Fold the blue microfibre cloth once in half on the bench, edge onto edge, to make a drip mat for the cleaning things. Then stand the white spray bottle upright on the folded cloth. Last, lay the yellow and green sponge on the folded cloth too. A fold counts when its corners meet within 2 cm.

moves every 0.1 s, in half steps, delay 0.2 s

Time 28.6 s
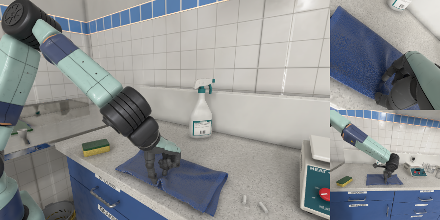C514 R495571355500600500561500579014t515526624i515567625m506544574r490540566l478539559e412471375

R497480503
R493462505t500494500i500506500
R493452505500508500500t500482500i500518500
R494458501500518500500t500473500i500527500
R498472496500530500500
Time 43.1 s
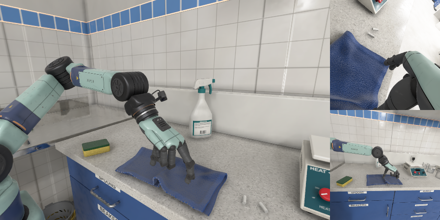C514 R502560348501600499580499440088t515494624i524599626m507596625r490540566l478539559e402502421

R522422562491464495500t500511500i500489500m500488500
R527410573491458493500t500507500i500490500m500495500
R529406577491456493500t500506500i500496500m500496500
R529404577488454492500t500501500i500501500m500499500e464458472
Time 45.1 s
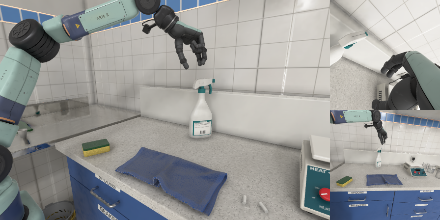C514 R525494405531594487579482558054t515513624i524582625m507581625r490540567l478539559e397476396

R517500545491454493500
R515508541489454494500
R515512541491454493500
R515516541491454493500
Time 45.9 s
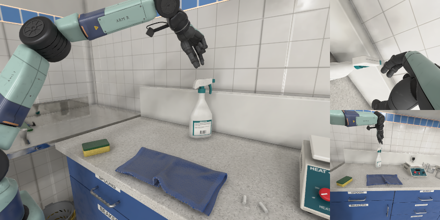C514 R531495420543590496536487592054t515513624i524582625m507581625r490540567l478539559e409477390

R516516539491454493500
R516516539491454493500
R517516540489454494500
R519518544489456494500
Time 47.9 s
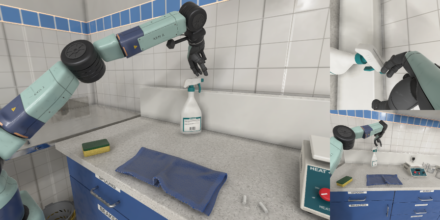C514 R539503440549586510479500598054t515513624i524582625m507581625r490540567l478539559e437493389

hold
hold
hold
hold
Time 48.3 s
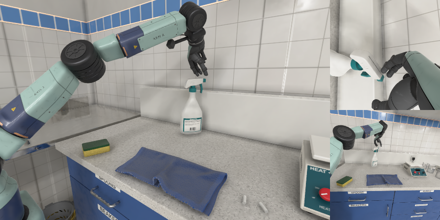C514 R539503440549586510479500598054t515513624i524582625m507581625r490540567l478539559e437493389

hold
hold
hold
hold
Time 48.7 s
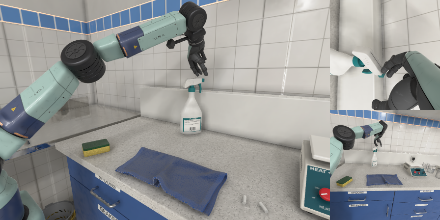C514 R539503440549586510479500598054t515513624i524582625m507581625r490540567l478539559e437493389

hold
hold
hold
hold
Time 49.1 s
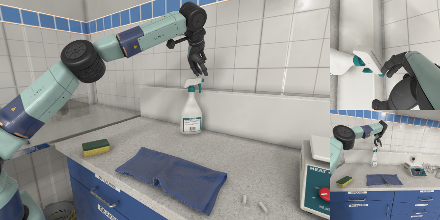C514 R539503440549586510479500598054t515513624i524582625m507581625r490540567l478539559e437493389

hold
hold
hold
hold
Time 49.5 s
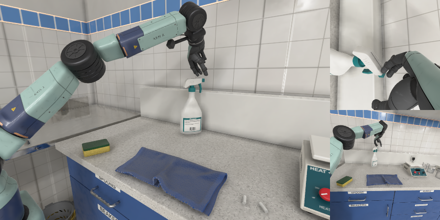C514 R539503440549586510479500598054t515513624i524582625m507581625r490540567l478539559e437493389

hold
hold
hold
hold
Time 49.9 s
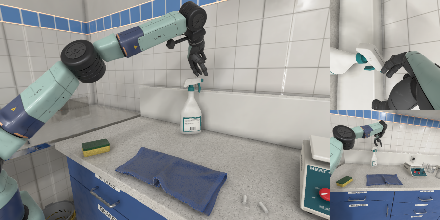C514 R539503440549586510479500598054t515513624i524582625m507581625r490540567l478539559e437493389

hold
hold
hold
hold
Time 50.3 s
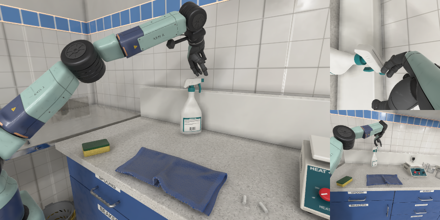C514 R539503440549586510479500598054t515513624i524582625m507581625r490540567l478539559e437493389

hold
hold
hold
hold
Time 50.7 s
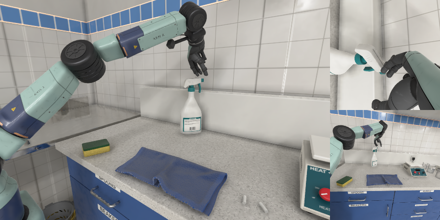C514 R539503440549586510479500598054t515513624i524582625m507581625r490540567l478539559e437493389

R488494514
R476488530
R459490552
R451496562
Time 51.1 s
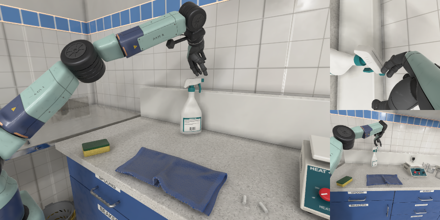C514 R538503441549587510479500598054t515513624i524582625m507581625r490540567l478539559e437493389

R452504562
R463510546
R479508526
hold
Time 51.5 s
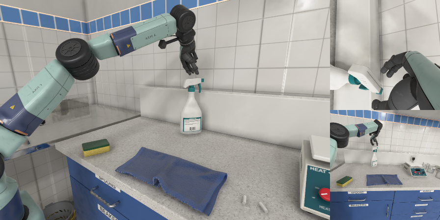C514 R531503451549586510479500598054t515513624i524582625m507581625r490540567l478539559e430491394

hold
hold
hold
R500522500t500505500i500495500m500495500
R502546499500502500500
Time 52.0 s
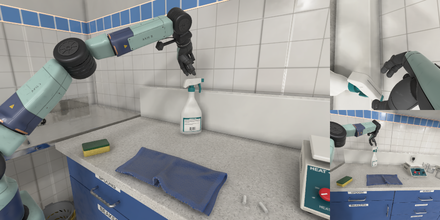C514 R529503453549586510479500598054t515513624i524582625m507581625r490540567l478539559e427490396

R502560499500504500500t500501500i500499500m500499500
R501558497t500507499i500497499m500497499r500500499
R501538497t500499500i500499500m500499500
Rt500505500i500496500m500496500
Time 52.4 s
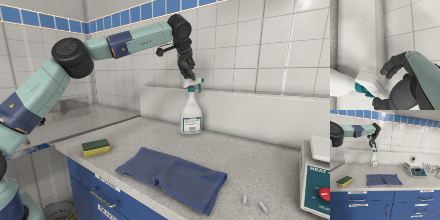C514 R529510453549586510481500598047t515516624i524578625m507578625r490540567l478539559e424490398

R500506500t500498500i500500501m500501500
Rt500504500i500495500m500495500
Rt500504500i500495500m500495500
Rt500504500i500494499
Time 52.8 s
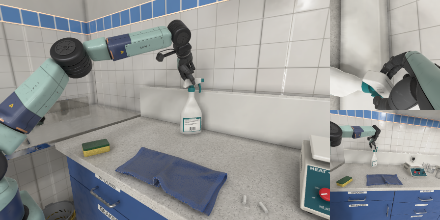C514 R529514453549586510481500598041t515519624i524576626m507575625r490540566l478539559e422490399

Rt500503500i500494500m500495500
Rt500503500i500495500m500495500
Rt500503500i500496500m500495500
Rt500503500i500495500m500495500
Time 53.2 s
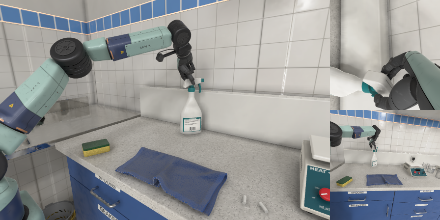C514 R529514453549586510481500598030t515523624i524568625m507569625r490540566l478539559e422490399

Rt500504500i500495500m500495500
Rt500504500i500495500m500495500
Rt499500500i500499500m500499500
Rt501512497i499494498m499495497r500500499l501500499
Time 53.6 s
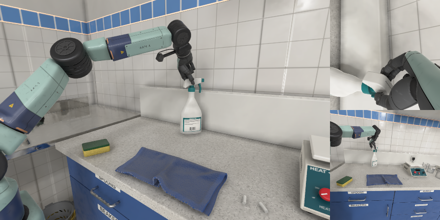C514 R529514453549586510481500598021t515526624i524563626m507563626r490540566l478539559e423490399

Rt502524492i498489496m499489495r500500497l501500497
Rt503532488i497484494m499485493
R500500500t503530488r500500497l501500497
Rt503531488i497483494m499485493r500500497l501500498
Rl500500498
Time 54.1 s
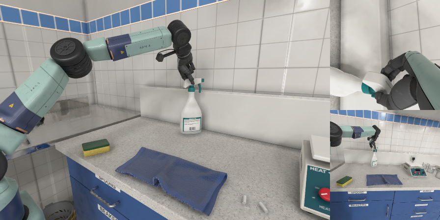C514 R529514453549586510481500598018t515529624i523562625m506562625r490540563l479539556e423490399

R500498500r500500497l500500498
R499486498
R498472494r500501497l500501498
R496452491
R495440489
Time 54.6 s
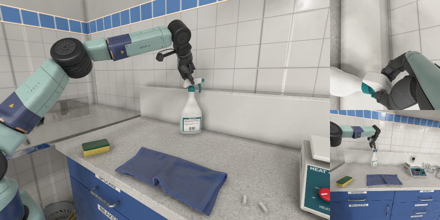C514 R529514453549587509481500598018t516529624i523562626m505562625r490540559l479539553e423490399

R495438489r499501498l500501499
R495450489
R495466493
Rt502530487r500502499l500501499
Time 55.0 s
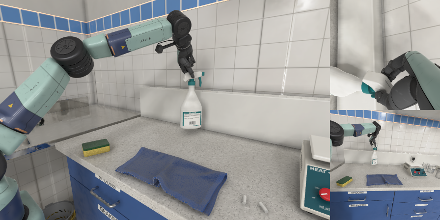C514 R529505451549587509481500598018t516529624i523562626m505562625r490541557l478541552e424489397

hold
hold
hold
R497494482
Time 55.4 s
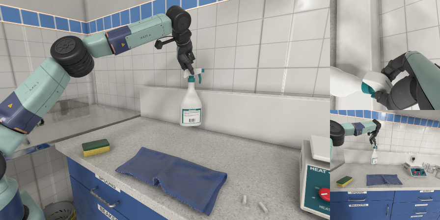C514 R528503450549587509481500598018t516529624i523562626m505562625r490543556l478542551e425489396

R494490461500502500500t501530488
R491486432500504500500
R488486410500506500500
R485486389500510500500
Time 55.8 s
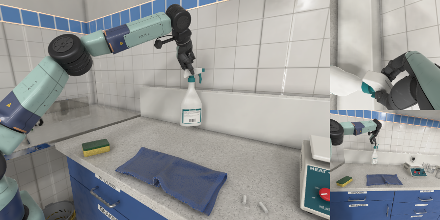C514 R528502447549587509482500598018t516529624i523563626m505562625r490543556l478542551e424488395

R482490377500516500500
R481492369498520501500e443452463
R480496367498522501500
R481496364498524501500
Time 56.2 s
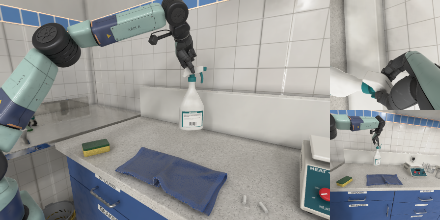C514 R526501428550586506488499599018t516529624i523562626m505562625r490543556l478542551e416481391

R480496367500524500500
R482496366500526500500t500530488
R482496366500526500500
R482496366498526501500
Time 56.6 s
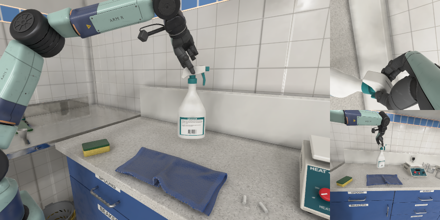C514 R523501405550587499502500600018t515529624i523562626m505562625r490543556l478542551e407473385

R482494366498524501500
R482494366498524501500
R482496366500524500500
R482498371500524500500
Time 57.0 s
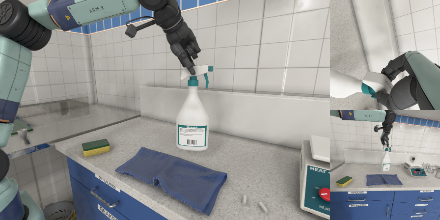C514 R520501383549587492516500599018t514529624i523562626m505562625r490543556l478542551e402469379

R483502379500522500500
R486520402498518501500
R491540428498512501500
R494550455
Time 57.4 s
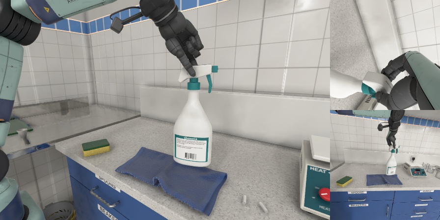C514 R517501361548587486529500596018t514529624i523562626m505562625r490543556l478542551e399466374

R495548474
R497538488
R498528496
R499514498
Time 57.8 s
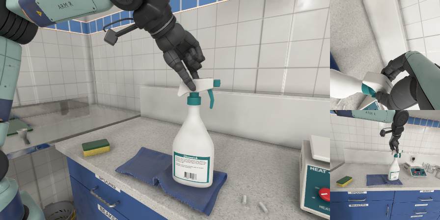C514 R516510353547587483533500594018t514529624i523562626m505562625r490543556l478542551e398466372

hold
R498502501500500500500
hold
hold
hold
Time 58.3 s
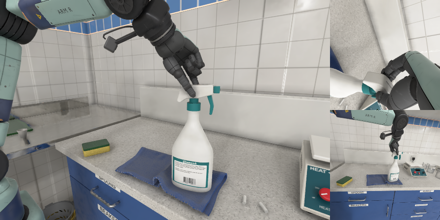C514 R516512353547587483533500594018t514529624i523562626m505562625r490543556l478542551e398466372

R500496500
hold
hold
hold
R498496501
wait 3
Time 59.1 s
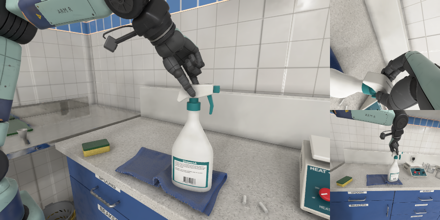C514 R515512353547587484533500594018t514529624i523562626m505562625r490543556l478542551e398466372

hold
R502502499t501516496i499491497m500492497
Rt499500500i500499500m500499500
Rt500498500i500502500m500502500
Rt500497500i500505500m500504500
Rt501492499i500512499m500511499r500499502l500499501
Rt501489500i500512500m500512500r500496503l501497503
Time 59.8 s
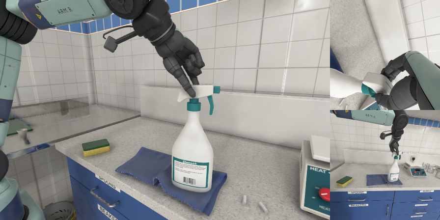C514 R516512353547587483533500594022t514526624i523564626m505564626r490543556l478542551e398466372

Rt501493500m501509500r500499505l500499504
Rt501498500i501503500m501503500r500499504l500499503
Ri501500500r500501505l501499506
Rt500501500r500499505
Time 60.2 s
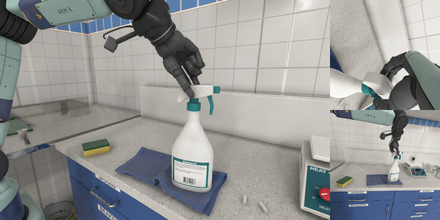C514 R516512353547587483533500594044t515517624i523576626m506575625r490541560l478540554e398466372

R500488500t500489501i500511500m500512500
R500470500t500482501i500519500m500519500r500500502
R493444503r500500501
R481420510
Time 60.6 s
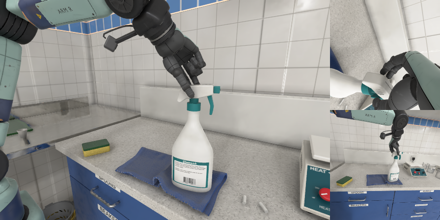C514 R516511353547587483533500594054t515512625i524582626m506582625r490540565l479539559e398466372

R464422522
R452448531e431480460
R445480534e422480459
R443498535e428490483
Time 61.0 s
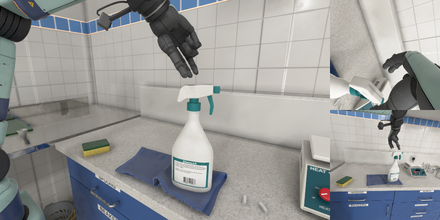C514 R512500355547587483533500594079t515500625i524594626m506594625r490540566l479539559e395465371

R435512541499496503500e439506535
R415524551500492504500e439520572
R402536561499484509500e433522572
R397550564499478513500
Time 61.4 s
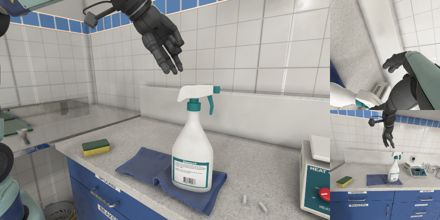C514 R502499361547587484532501595080t515500625i524594626m506594625r490540566l479539559e383463368

R400564560499472518500
R403574559499468522500
R405578558498466525500e464512518
R405580558498464525500e468510516
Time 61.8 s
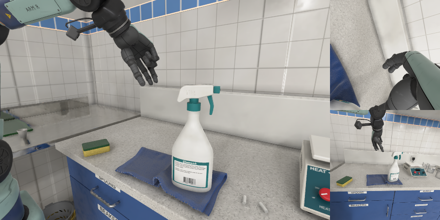C514 R485508372542590489520503598080t515500625i524594626m506594625r490540566l479539559e372466379

R405580558497464523500e468510516
R407580557497464523500e472516527
R407580557497464523500e479524542
R407580557498466525500e481526547
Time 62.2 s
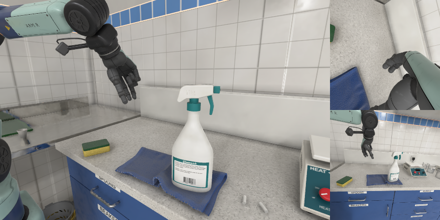C514 R469522382531595495499506600080t515500625i524594626m506594625r490540566l479539559e366468382

R407580557499466524500e480528545
R408580559499466524500e479522533
R408580559499464522500e480522530
R408580559497464523500e481518521
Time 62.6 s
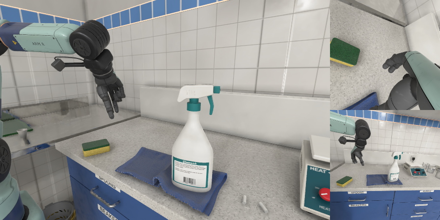C514 R452535392519598499478505597080t515500625i524594626m506594625r490540566l479539559e362472389

R413582557497466523500e483512512
R420584552498470520500e491504504
R437580540498476516500e501494491
R458570524500484511500e511488485
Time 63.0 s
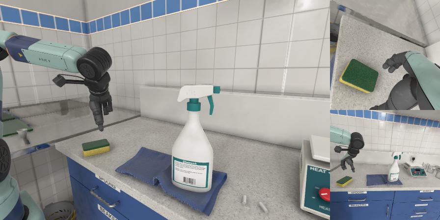C514 R437549402506600500458503591080t515500625i524594626m506594625r490540566l479539559e358476393

R479550511
R491528504
hold
hold
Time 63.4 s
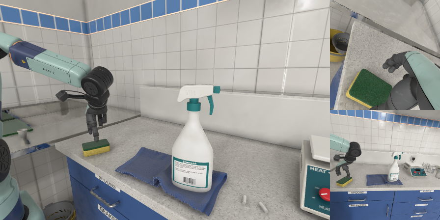C514 R430560406500600500450500586080t515500625i524594626m506594625r490540566l479539559e359475392

hold
R502512499t500503500i500497500m500497500
R502526499i500499500m500498500
R502542499i500498500m500498500
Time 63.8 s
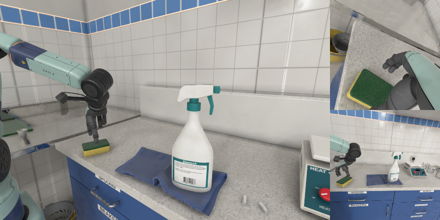C514 R430561407500600500450500586079t515500625i524594626m506594625r490540566l479539559e359474392

R502550499t500501500m500498500e524504516
R502546499t500498500i500501500m500499500e523506518
R502538499t500503500i500499500m500498500
R502522499t500498500i500501500m500501500
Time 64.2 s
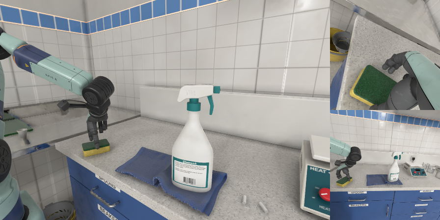C514 R430568406500600500450500586074t515503625i524592626m506591625r490540566l479539559e362474393

Rt500503500i500498500m500498500
R500504500t500507500i500496500m500496500r500500497l500501498
Rt500502500m500495500r500500501l500500501
Rt500509499i500489500m500488500r500500501l500500501
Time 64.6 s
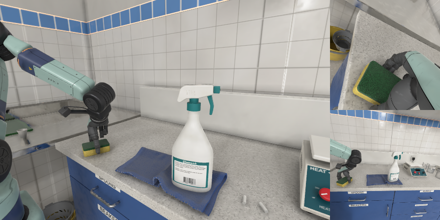C514 R430572406500600500450500586073t515503625i524592626m506590625r490540566l479539559e365475395

Rt500509499i500489500m500494500
Ri500491500m500495500
Rt500504500m500495500
Rt500502500i500499500m500498500
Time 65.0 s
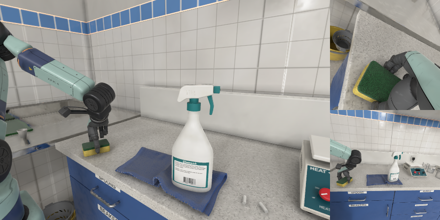C514 R430572406500600500450500586056t515511624i524582626m506582625r490540566l479539560e365475395

Rt500507500i500496499m500496499r500500498l500500498
Rt501512499i499494499m500494498r500500497l501500497
R500496500t501513499
R503480497t501512499i499494500m500494499r500500497l501501497
R507464495t500511499i500494500m500494500r500500497
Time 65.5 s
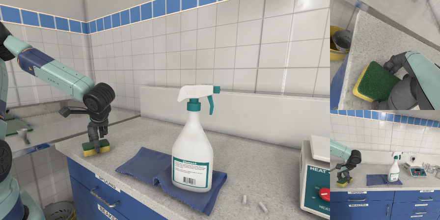C514 R430572406500600500450500586051t515513624i524579625m506580625r490540564l479539558e365475395

R510454493t500510499i500494500m500494500l500500498e489494485
R511454495i500494499m500494499r500500497l500500498e491496489
R507468497t500506499m500495499l500500498
Rt500505500i500496500r500501498l500501498
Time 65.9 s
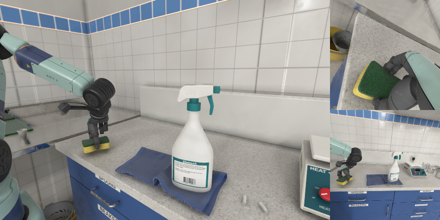C514 R431567406500600500450500586044t515518624i523576626m507577625r490540561l479540555e364474393

R500494500t500503500i500498500m500497500
R500498500t500503500m499498500r499501500l500501501
Rt500503500r499500502l500500502
Ri500498500r500500503l500499503
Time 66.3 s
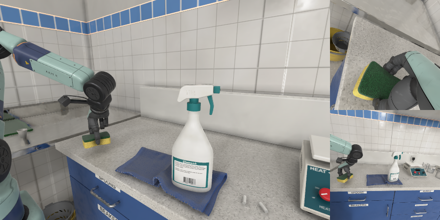C514 R432563405500600500450500586045t515516625i524576626m507576625r490541559l479540553e363474392

R509500496500502500500t500503500m500498500r500500503
R521500489500510500500r500500503l501499502
R541500478500520500500l501500502
R561500470500530500500r500500502e545500513
